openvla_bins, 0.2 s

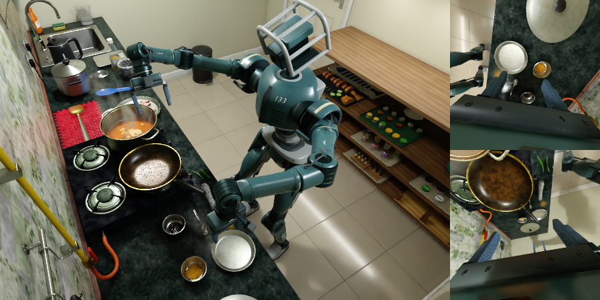R -275 -168 1150, 24 93 26, 88 -32 34, 110. L 3 256 923, -1 69 72, -82 41 -40, 72. Base. Camera 1992, 0 -69 -72

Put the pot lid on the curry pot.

128 128 128 128 128 128 254 128 128 128 128 128 128 167 133 154 126
